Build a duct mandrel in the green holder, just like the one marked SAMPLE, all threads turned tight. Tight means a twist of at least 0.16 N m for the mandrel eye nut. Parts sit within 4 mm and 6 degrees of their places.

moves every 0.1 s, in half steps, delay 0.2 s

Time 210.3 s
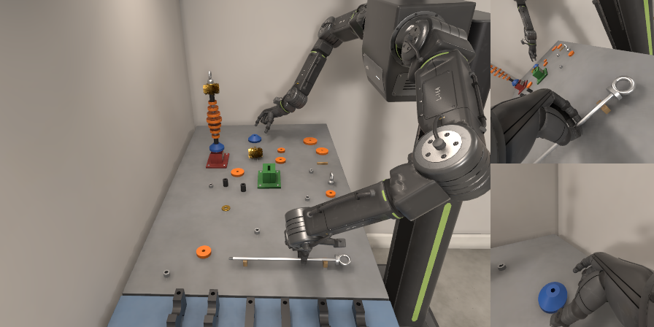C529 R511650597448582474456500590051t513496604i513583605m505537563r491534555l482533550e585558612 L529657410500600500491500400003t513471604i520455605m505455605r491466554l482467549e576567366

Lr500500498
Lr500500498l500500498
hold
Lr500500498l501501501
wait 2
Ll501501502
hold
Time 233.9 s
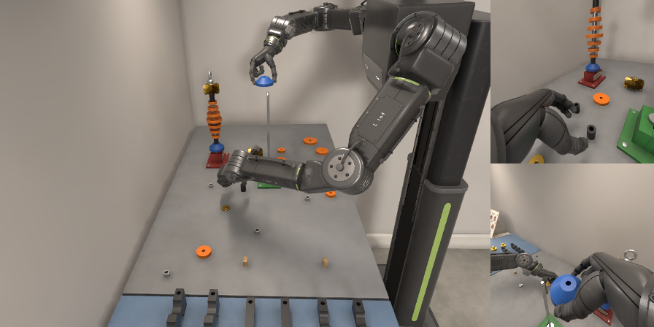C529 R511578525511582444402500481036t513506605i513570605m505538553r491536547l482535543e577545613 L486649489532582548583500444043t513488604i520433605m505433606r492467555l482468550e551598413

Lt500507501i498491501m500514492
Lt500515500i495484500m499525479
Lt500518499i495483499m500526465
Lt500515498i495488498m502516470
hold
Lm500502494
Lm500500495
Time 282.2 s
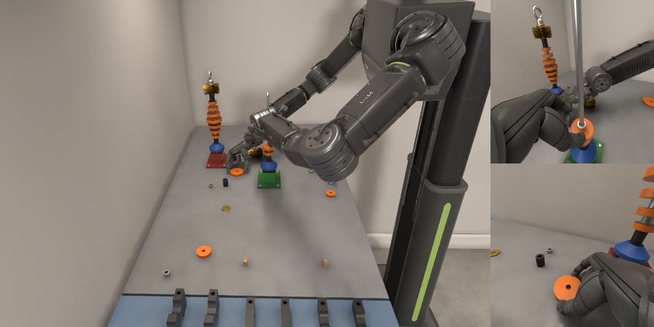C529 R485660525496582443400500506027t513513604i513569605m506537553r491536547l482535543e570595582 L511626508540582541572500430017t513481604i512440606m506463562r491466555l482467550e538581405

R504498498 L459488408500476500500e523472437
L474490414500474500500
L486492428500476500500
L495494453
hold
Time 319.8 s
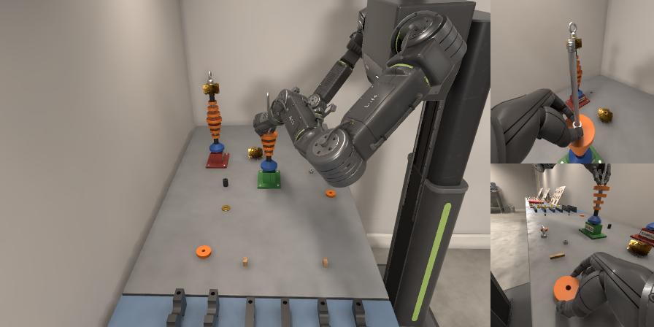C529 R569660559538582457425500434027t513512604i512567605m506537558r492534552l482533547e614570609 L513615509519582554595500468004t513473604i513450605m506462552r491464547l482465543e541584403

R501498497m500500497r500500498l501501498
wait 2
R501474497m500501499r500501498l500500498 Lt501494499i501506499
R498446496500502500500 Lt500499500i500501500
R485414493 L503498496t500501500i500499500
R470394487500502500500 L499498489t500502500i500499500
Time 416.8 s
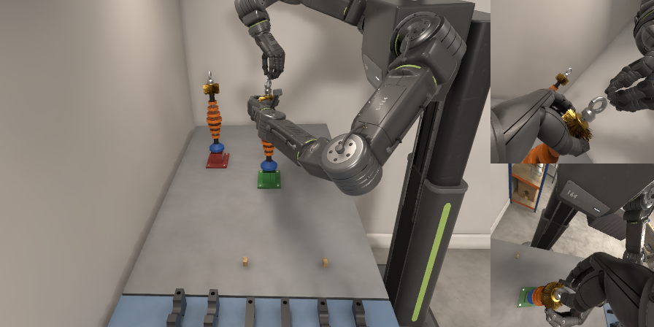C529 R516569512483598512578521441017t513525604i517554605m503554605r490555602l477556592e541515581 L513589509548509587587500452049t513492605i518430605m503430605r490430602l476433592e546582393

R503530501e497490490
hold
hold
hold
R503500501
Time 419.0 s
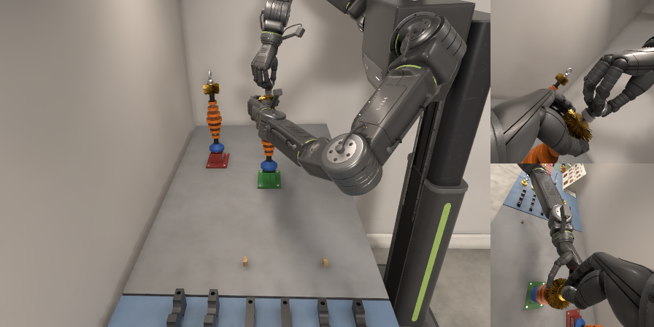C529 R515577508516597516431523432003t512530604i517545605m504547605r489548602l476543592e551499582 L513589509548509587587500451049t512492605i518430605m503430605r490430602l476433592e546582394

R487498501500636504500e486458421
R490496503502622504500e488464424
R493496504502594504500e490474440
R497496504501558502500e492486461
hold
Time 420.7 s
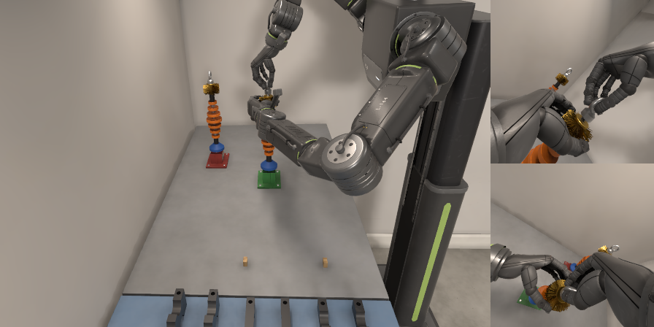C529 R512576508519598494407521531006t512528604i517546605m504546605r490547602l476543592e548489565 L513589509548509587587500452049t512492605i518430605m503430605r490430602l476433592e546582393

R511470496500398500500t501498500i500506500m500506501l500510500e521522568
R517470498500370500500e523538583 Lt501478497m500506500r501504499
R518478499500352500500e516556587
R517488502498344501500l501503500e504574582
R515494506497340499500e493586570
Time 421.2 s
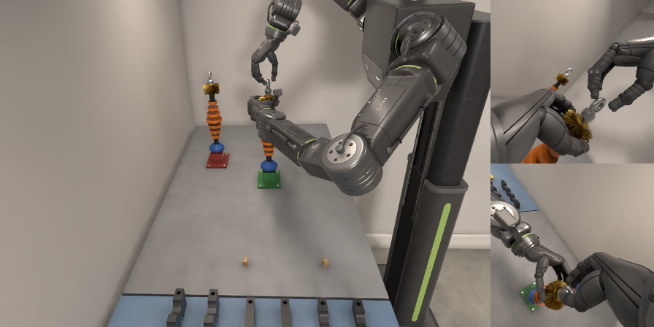C529 R514571507520598507406521472016t512524604i517553605m504553605r490554602l476554592e551492575 L513589509548509587587500452049t512492605i518430605m503430605r490430602l476433592e546582393

R514498508497340499500l500501500e480592552
R512498509497340499500m499500500e472590531
R511500512497340499500e463584511
R508500514496338497500e456572490
R506504515496338497500m500500499e453548469
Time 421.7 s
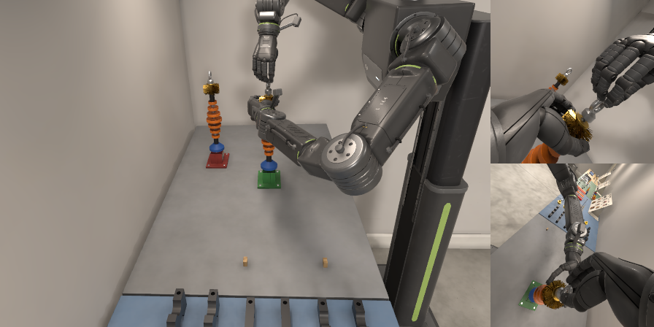C529 R516570509503597522482522404017t513525604i517554605m503554606r490554602l477556592e549508587 L513589509548509587587500452049t513492605i518430605m503430606r490430602l476433592e546582393

R503512514498338496500e457504446
R501522511498346496500e462470430
R499528507498372496500e470458428
R498528505499406498500e478462439
R500520504500444500500e487476459
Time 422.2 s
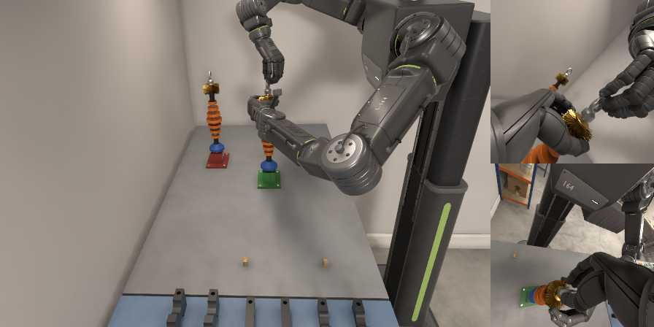C529 R516573512483598513577521440017t513525604i517554605m503554605r490554602l477556592e542514582 L513589509548509587587500452049t513492605i518430605m503430606r490430602l476433592e546582393

hold
hold
hold
hold
hold
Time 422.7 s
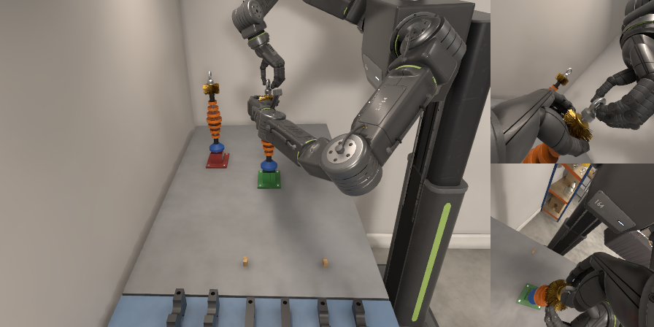C529 R515576512480598506592521468017t513525604i517554605m503554605r490554602l477556592e539509574 L513589509548509587587500452049t513492605i518430605m503430606r490430602l476433592e546582393

R504500498502522499500t500504500i500497500m500497500r500497500l500495500
R504500495502550499500t500505500i500495500m500496500r500496500l500494500
R507500492502590499500m500496500r500496500l500494500e522484524
R508498489500622500500t500504500i500495500m500496500r500495500l500494500e533486539
R507498487500644500500t500500499i500495500m500496500r499500500l500494500e539484547
R504498486498656501500t500500499i500495500m500496500l501495500e544478542
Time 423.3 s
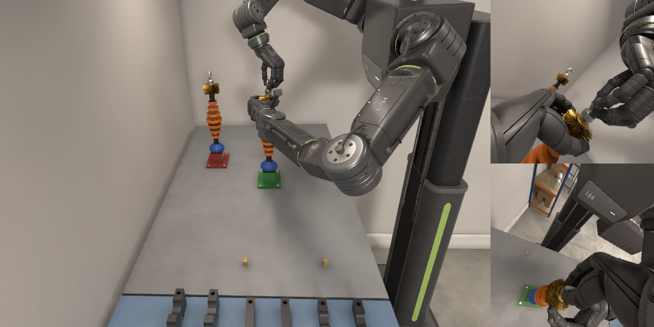C529 R515577512483598512583521448010t513527605i517550605m503551605r490551602l476551592e540508576 L513589509548509587587500451049t513492605i518430605m503430606r490431602l476433592e546582393

R499498487498660501500i500495500e543466529
R497498486498660501500t502511498i500497499m500500499r501499500e539462517
R494498485496660502500t503519495i500495497m500498499r501498499e532452496
R492498486496660502500t503523492i500493496m501496498r501497499e527432467
R492498489496660502500t503520493i499491496m501494498e513446461
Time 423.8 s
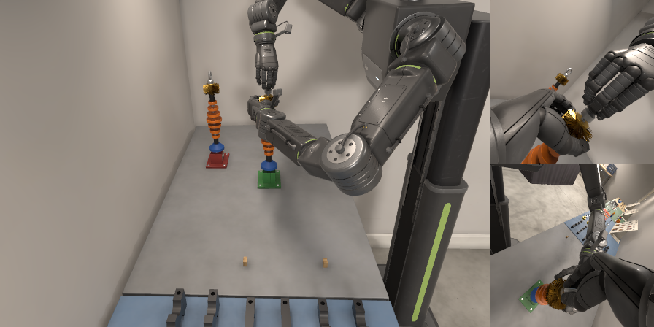C529 R516577510501597523497523403008t512526604i517543606m503548605r489551602l477544592e548503582 L513589509548509587587500452049t512492605i518430605m503430606r490430602l476433592e546582394

R489498492497660504500i499489495m501494497l500499500e494470460
R486498496498660505500m500494497r500498499e484478450
R484498500499658507500e480472431
R486496503501642506500e481468424
R489496504500618504500e485472431
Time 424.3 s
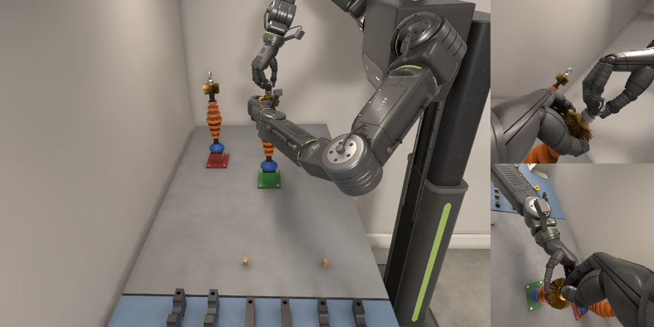C529 R515577508521597509412523459003t512530604i518545605m504548605r490550602l477543592e551494576 L513589509548509587587500451049t513492605i518430605m503430606r490430602l476433592e546582393

R495496503502578504500
R496498502502542504500
hold
R501498502t503515495i499490496m500497499
Rt503513495i499492496r500501501
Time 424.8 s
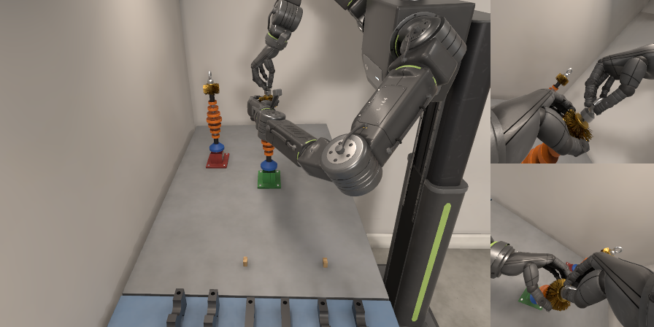C529 R512577507520598493407521529003t512530604i518545605m504547604r490549601l477543592e548489565 L513589508548508587587500452049t512492605i518430605m503430606r490430602l476433592e546582393

Rt504515495i498491496
Rt503512496i499493497m500498499r500500501
Rt501504499i500497499m500499500r500499499
Rt500499500i501500500m500501500r500500499l500501500
R503496501500496500500t500499500i500501500m500502500r500501499l500502500
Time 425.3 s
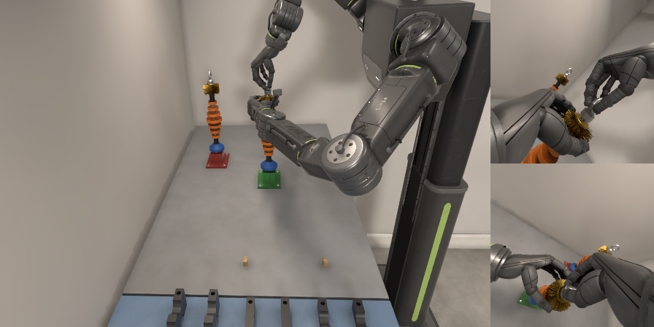C529 R512577508519598493407520531003t512530604i518545605m503546604r490549602l477543592e548489564 L513589509548509587587500452049t512492605i518430605m503430606r490430602l476433592e546582394

R503492501500486500500t500499500i500502500m500503500r500503500l500503500
R504484500500464500500t500498500i500503500m500503500r500503500l500503500
R508476498499440498500t501495499i500507500m500505500r500505500l499506500
R511472496499406498500t501496500i500507500m500504501r500504501l499510500e519520565
R516470496499376498500t501498500m500504501r500502501e521536580
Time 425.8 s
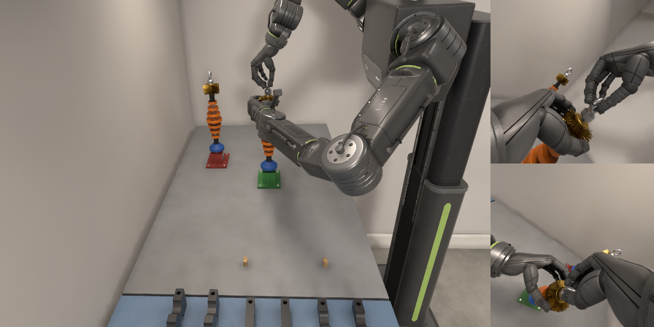C529 R512575507520598496404521521009t511527605i518548605m503549604r490552601l477546592e549489566 L513589509548509587587500451049t513492605i518430605m503430606r490430602l476433592e546582394

R518478499500354500500i499502500l501506500e516554587
R517486502498344501500l501502500e505572584 Lt502478496m500506498r499504500
R515494506498340501500e492586573
R514498508498340501500e481592556
R512498509497340499500e472590536
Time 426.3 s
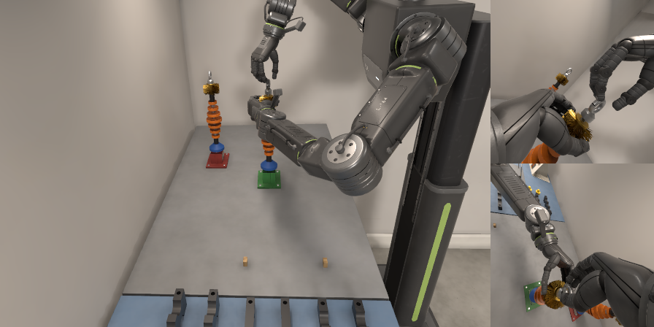C529 R515571508517597514424522439017t513524604i518554605m503554605r490555602l477556592e552496580 L513589509548509587587500452049t513492605i518430605m503430605r490431602l476433592e546582393

R511500512497340499500e463586516
R509500513496338497500e456576494
R508502514496338497500e454554475
R505510513498338496500e455516452
R501520511498342496500e460476431 Lt500478497
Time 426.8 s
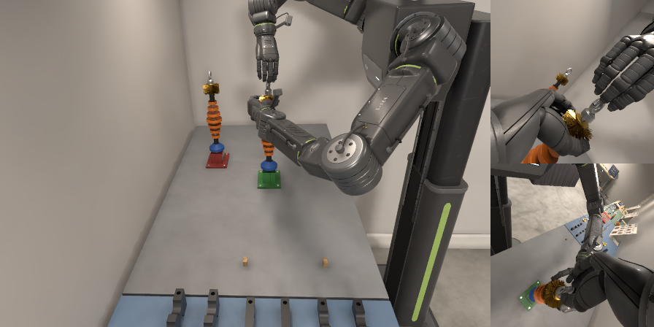C529 R516571510495597522521523405018t513524604i517554605m503555605r490555602l477556592e547513587 L513589509548509587588500452049t513492604i518430605m503430605r489431602l476433592e546582394

R499528507498366496500e467462427
R498530505499398498500e476462436
R500522504501438497500e485476456
R502512504502468499500e493484474
R502504504
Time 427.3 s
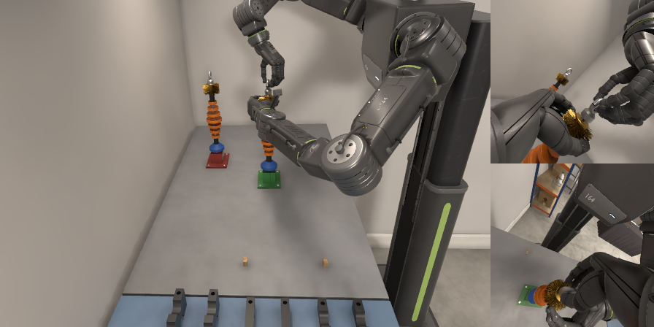C529 R515575512481598508589521460017t513524604i517554605m503554605r490555602l477556592e540511577 L513589509548509587587500452049t513492605i518430605m503430605r489431602l476433592e546582393

hold
Lt499478496r501504500
hold
R503500501500504500500t500503500i500498500m500497500r500498500l500497500
R504500498498524501500t500505500i500496500m500495500r500495500l500494500
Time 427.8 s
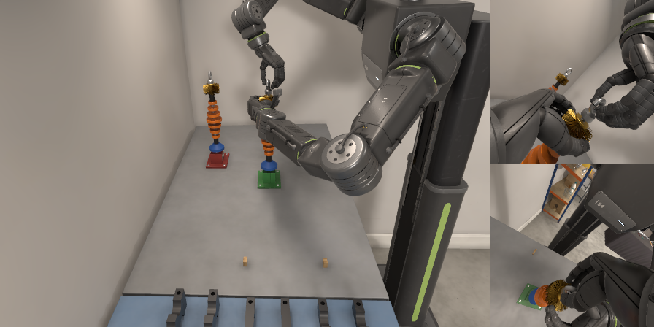C529 R515576512481598507593521468017t513524604i517554605m503554605r490555602l477556592e539509573 L513589509548509587587500452049t513492604i518430605m503430605r490431602l476433592e546582393

R505500497498550501500t500505500i500496500m500495500
R508498493501588502500t500505500i500496500m500495500r500495500l500494500e524486528
R509498491501622502500t500499500i500496500m500495500r500495500l500494500e533486539
R507498487500644500500i500496500m500495500r500500499l500494500e538486545
R503498485498656501500t500500499i500495500m500499500r500501499e542476539
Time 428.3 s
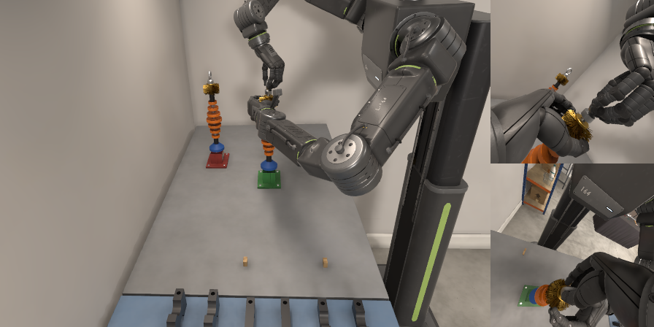C529 R515577512483598513578522441009t512527605i517549605m503548605r490550603l477549592e541508576 L513589509548509587587500451049t512492604i518430605m503430605r490430602l476433592e546582393

R499498485498660501500i500495500m500500499e541464525
R497498486498660501500t501506499i500499500m500497499l500498500e537460514
R494498485496660502500t502513497i500497498m500495498e531450494
R491498487496660502500t503520494i499494496m500492497r500498499e528430464
R490498490496660502500t503520493i499492496e514444458
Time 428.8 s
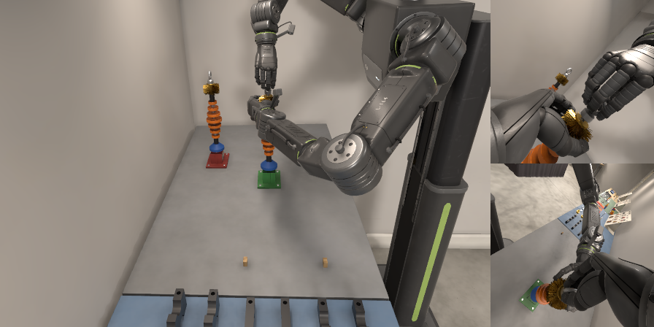C529 R516577510503597523486523404007t512526605i518544605m503548606r489551602l477543592e549502582 L513589509548509587587500452049t512491604i518430605m503430605r490430602l476433592e546582394

R487498493497660504500t502518493i499490496m501491496l500499500e496468459
R486498496498660505500e483476448
R485498501501658506500i500488495m501491496e480472431
R486498503501642506500e483468423
R489498504500618504500e487474430
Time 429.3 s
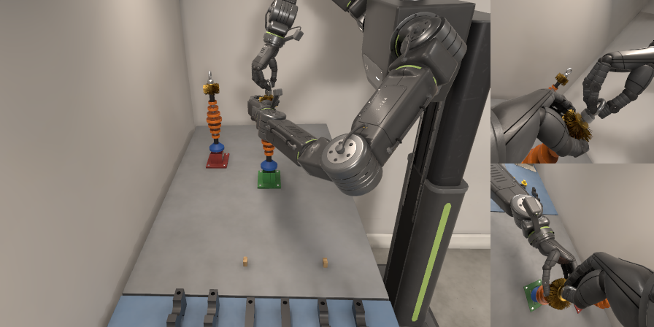C529 R514577508522597507408523469003t512530604i517545605m503547606r489549601l477542592e551493576 L513589509548509587587500451049t512492604i518430605m503430605r490430602l476433592e546582393

R495498503502578504500e489482451
hold
hold
hold
hold
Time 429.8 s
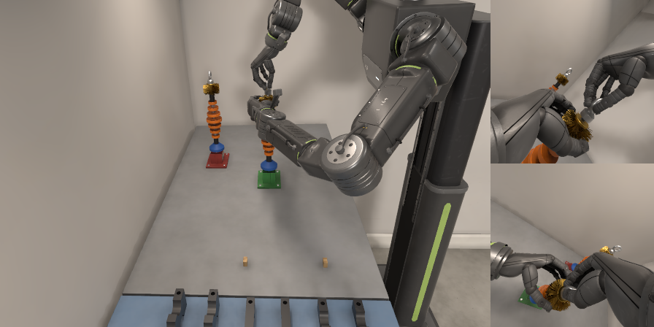C529 R512577508520598494407521530002t512531604i519544605m503546606r489549601l477542592e548489564 L513589509548509587587500452049t512492604i518430605m503430605r490430602l476433592e546582393

hold
Rt501512496i498492497m501494497
R503498501498500501500t500504499i499497499m500498499 Lt501478497
R503496501498494501500t500499500i500501500m500501500r500501500l500501500
R503492501498486501500t500499500m500502500r500502500l500502500
R504484500500466500500t500499499i501502499m500503500r500503500l500503500
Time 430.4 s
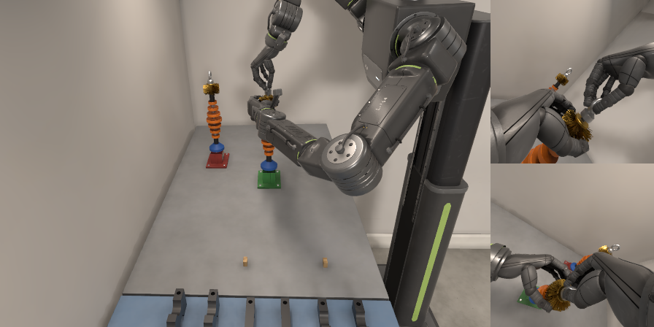C529 R512577508520598494407521531003t512530604i518545605m503545606r489549601l477542592e548488564 L513589509548509587587500452049t512492604i518430605m503430605r490430602l476433592e546582394

R508476498500440500500t500498499m500503500r500503500l500503500
R511470496500404500500t500494500i500507500m500507500r500506500l500507500e521518564
R514470497500374500500t501494501i500508500r500504501l500510500e522534582
R515478499500354500500t501497501i499506501r500502501l500508500e514554588
R517486502498346501500t501501501i499502501r500499501l500506500e503574585
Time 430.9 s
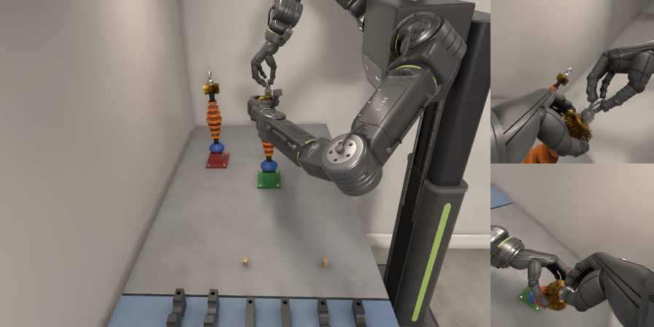C529 R513574507521598499402521503010t512526603i519549605m503550605r489554601l477546592e550490570 L513589509548509587587500452049t512492604i518430605m503430605r490430602l476433592e546582393

R516494505498342501500i499500500r500498500l500504500e491588576
R514498508497340499500t500501500e482592558
R512500509497340499500e470594537
R511500512496338497500e463586516
R509500513496338497500e456576494
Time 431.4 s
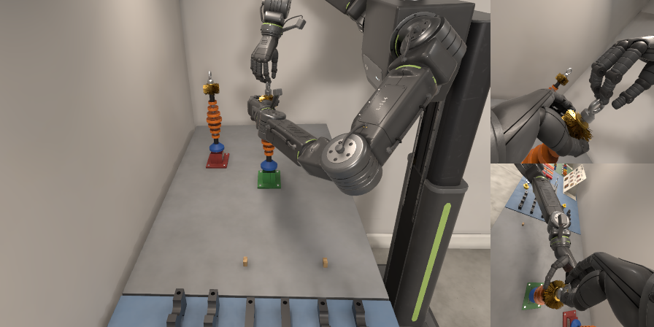C529 R515571508513598518439522424017t513524605i518554605m503554606r489555602l477556592e551503585 L513589509548509587587500452049t512492604i518430605m503430605r490430602l476433592e546582393

R508502514496338497500m501499499e453554473
R503510514496338497500e454516450
R501520511498342496500e460478431
R500528509498368496500e467462427
R498530505501398497500e475462434
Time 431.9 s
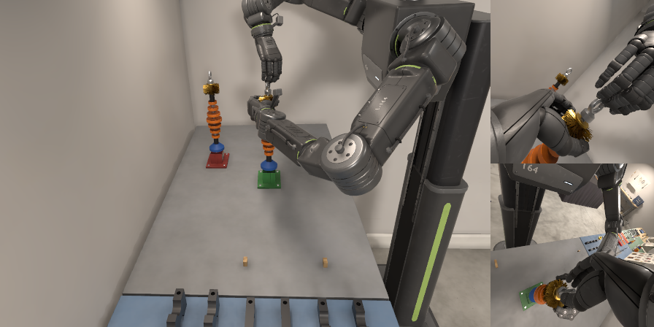C529 R516571511488598518551522417017t513524605i518554605m504554605r489554602l477557592e543515585 L513589509548509587587500452049t512492604i518430605m503430605r490430602l476433592e546582393

R500522504501438497500e484474454
R502512504502468499500
hold
hold
hold
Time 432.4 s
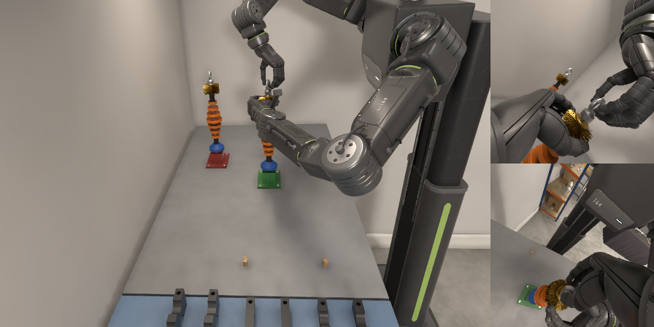C529 R515576512481598507592520467017t513524605i518554605m504554605r489554602l477557592e539509574 L513589509548509587587500452049t512492604i518430605m503430605r490430602l476433592e546582393

hold
R504500498498522501500t500503500i500498500m499498500r500498500l500496500
R504500495498550501500t500505500i500496500m499496500r500496500l500494500e513494516
R507500492499590503500t500505500i500496500r500496500l500494500
R508500489501622502500t500505500i500496500m500496500r500496500l500494500e532488542
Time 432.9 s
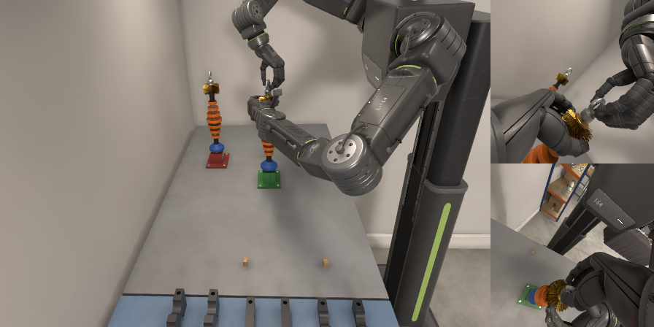C529 R515577512481598508591521463015t513526605i518553605m503553605r489553602l476555592e539509574 L513589509548509587587500452049t512492604i518430605m503430605r490430602l476433592e546582393

R507498487500644500500t500500499i500496500m500496500r500495500l500494500e537492551
R504498486498654501500t500501499i500495500m500496500r501500500l501494499e541480541
R499498487498660501500i500495500m500495500r500501500e542466527
R497498486496660502500i500495500m500501500e539456513
R494498485496660502500t501505499i500499499m501499499r500499499l500499500e532446492
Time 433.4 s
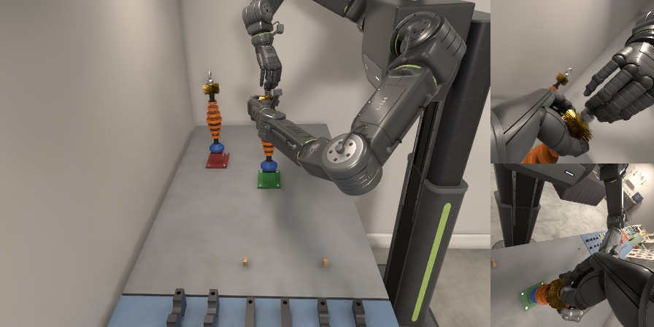C529 R516577511491597521539523411009t512526605i518547605m503548605r489550603l476546592e545506581 L513589509548509587587500452049t512492604i518430605m503430605r490430602l476433592e546582393

R492498486496660502500t502513497i499496498m501497499r500498499e529426461
R490498490496660502500t503519494i499494497m500494498r500497499e514442456
R489498492496660502500t503520492i499492496m500493497e491480466
R486498496497660504500t502519493i499490496m500492497l500499500e476500465
R484498500498658505500r501498499e471492447
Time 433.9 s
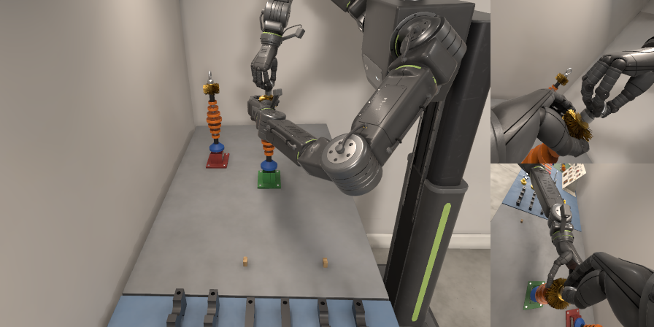C529 R515577508517597516430523433005t512529604i517544605m503548606r489550602l477543591e552495578 L513589509548509587587500451049t512492604i518430605m503430605r490430602l476433592e546582393

R486498503501642506500l500499500
R490498503503618505500
R495498503502578504500
Rt504517493i500489495r500500501
hold
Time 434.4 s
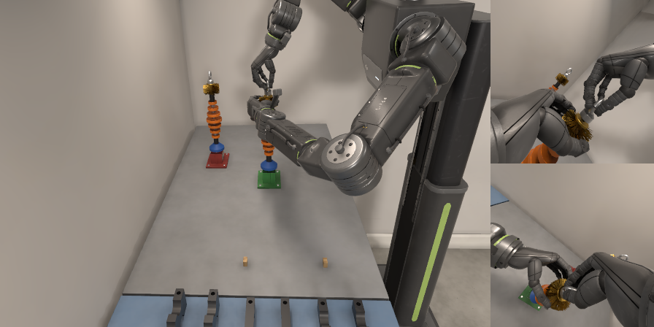C529 R512577508521598495404522520003t511530604i517544605m503547606r490549601l477542591e548492569 L513589509548509587587500452049t512492604i518430605m503430605r490430602l476433592e546582393

Rt503511496i500492497m501495497
Ri500493497r500499500
Rt503512496m500496498r500498499
Rt502509497i499495498m500497499r500499500
R502498499500502500500t501503499i499499499m500499499r500501500
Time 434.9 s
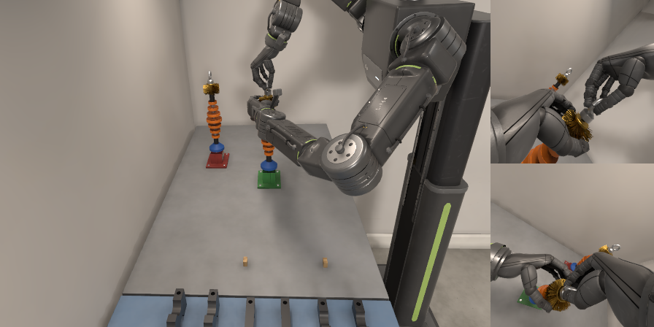C529 R512577508520598493407521531003t511529604i518544605m504546605r490548602l477542591e547492566 L513589509548509587587500452049t512492604i518430605m503430605r490430602l476433592e546582393

Rt500499500i500501500m500501500l500501500
R503496501501496502500t500499500i500501500m500502500r500502500l500502500
R504492500501486502500t500499500i500502500m500503500r500503500l500503500
R505484497500464500500t500498500i500503500m500503500r500504500l500503500
R507476496500440500500t501495500i500507500m500506500r500505500l499506500e517504539
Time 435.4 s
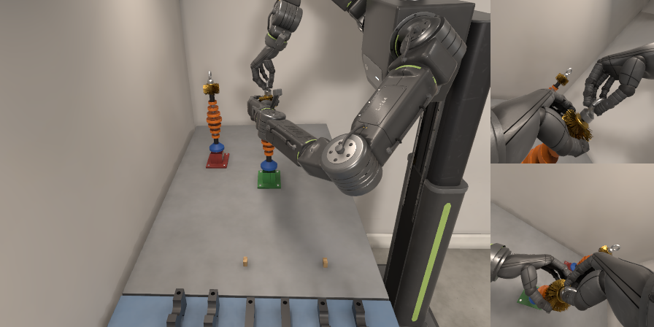C529 R512577508520598494407521531006t511527604i518545605m503547605r490550602l477544591e547491566 L513589509548509587587500452049t512492604i518430605m503430605r490430602l476433592e546582393

R511470496500406500500i500507500r500503500l500511500e523516563
R514470497500374500500t501499500m500504500l500509500e524530578
R518478499500354500500t501501500e519552585
R517486502498344501500l500502500e508568582
R516494505497342499500e497582570
